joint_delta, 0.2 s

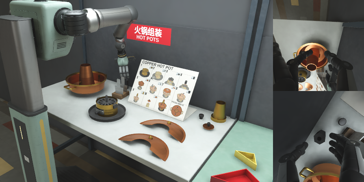R joints 95 12 -127 80 -50 -1 -57, 621 -79 120, 22 1 -98, -77 -61 -18, 60, tips 0 -39 145, 23 38 147, 0 38 147, -23 38 147. L joints 129 58 -126 118 -78 16 -37, 463 326 326, 1 -1 -100, 100 -4 1, 32, tips 0 26 145, 23 -102 129, 0 -24 147, -23 -102 129. Torso joints 849. Base. Camera -721 -1183 748, 73 55 -40, 60 -80 1

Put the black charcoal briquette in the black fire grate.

R469502521478491483478501t500500500i500500500m500500500r500499500 L505498497500500504500501t500500500i500500500m500500500r500500500 T498 B500500500
